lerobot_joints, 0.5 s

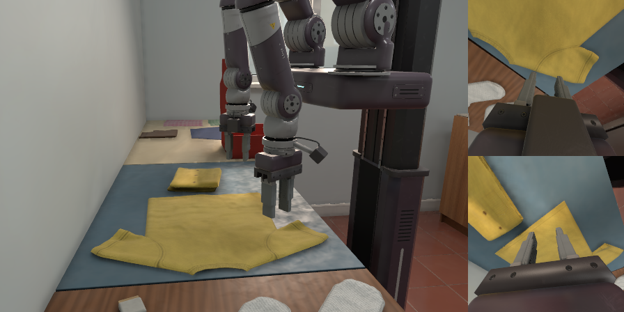R joints -28 32 43 110 0 -5 -36, 288 -69 131, -1 0 -100, -89 45 0, 40. L joints 21 40 43 117 -1 -19 -78, 254 264 101, 0 -1 -100, -84 -54 1, 40. Torso joints 842. Base. Camera 451 970 403, -14 -96 -25, -99 14 1
{"right_j1.pos": -27.8, "right_j2.pos": 32.0, "right_j3.pos": 43.1, "right_j4.pos": 109.9, "right_j5.pos": 0.5, "right_j6.pos": -4.6, "right_j7.pos": -35.9, "right_grip.pos": 42, "left_j1.pos": 21.3, "left_j2.pos": 40.3, "left_j3.pos": 42.6, "left_j4.pos": 116.5, "left_j5.pos": -0.7, "left_j6.pos": -19.2, "left_j7.pos": -77.7, "left_grip.pos": 42, "t1.pos": 842.3, "forward.pos": 0.0, "left.pos": 0.0, "turn_left.pos": 0.0}

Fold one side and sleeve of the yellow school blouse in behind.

{"right_j1.pos": -32.5, "right_j2.pos": 38.1, "right_j3.pos": 49.5, "right_j4.pos": 107.6, "right_j5.pos": -0.9, "right_j6.pos": -15.1, "right_j7.pos": -46.2, "right_grip.pos": 40, "left_j1.pos": 25.4, "left_j2.pos": 44.5, "left_j3.pos": 48.5, "left_j4.pos": 115.3, "left_j5.pos": -0.6, "left_j6.pos": -28.2, "left_j7.pos": -102.6, "left_grip.pos": 42, "t1.pos": 842.3, "forward.pos": -0.2, "left.pos": -0.2, "turn_left.pos": 0.0}
